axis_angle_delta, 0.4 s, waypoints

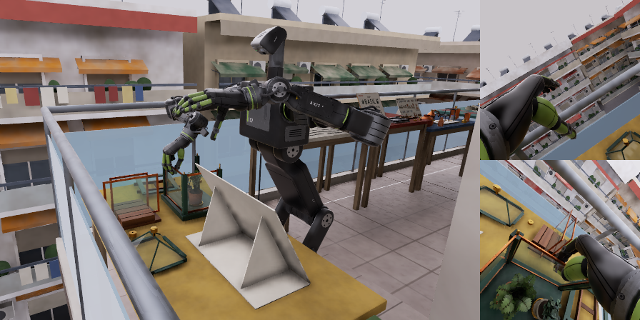R 430 -95 166, 7 2 -100, 100 -2 7, 0, tips 15 40 124, 22 53 125, 7 53 125, -10 43 56, -22 42 51. L 534 332 441, 54 -31 -78, -78 16 -60, 96, tips 15 12 123, 21 -106 124, 4 -106 125, -13 -107 122, -28 -104 102. Base. Camera 913 1116 609, -53 -80 -29, -84 54 3

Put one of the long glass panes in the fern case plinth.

right position: 0.1 -0.1 -0.3; rotation: -0.47 0.87 -0.17 0.3; gripper: 1.8; thumb: 0.0 -1.1 0.0; index: 0.2 1.2 0.0; middle: -0.1 1.1 0.1; ring: 0.0 -0.2 0.4; little: 0.0 -0.1 0.3
left position: 0.1 0.0 0.0
base: 0.0 0.0 0.0
